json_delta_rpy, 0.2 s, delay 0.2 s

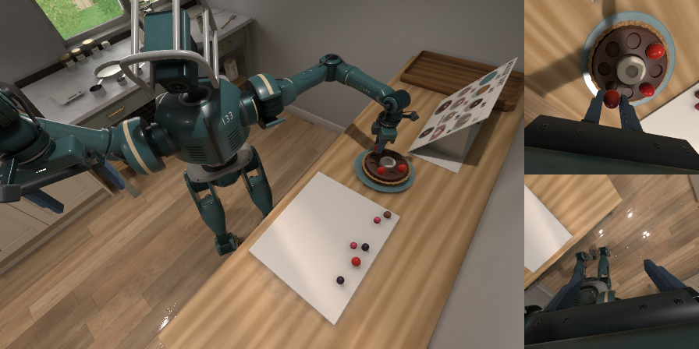R 311 -277 469, 0 0 -100, 0 -100 0, 110. L 262 578 112, 0 1 -100, 85 -53 -1, 28. Base. Camera 698 -22 833, -58 16 -80, 40 91 -11

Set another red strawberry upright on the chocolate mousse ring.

{"left": {"position": {"x": -0.3, "y": -0.8, "z": -15.6}, "rotation": {"roll": -0.2, "pitch": 0.1, "yaw": -0.3}, "grip": 0.24}}
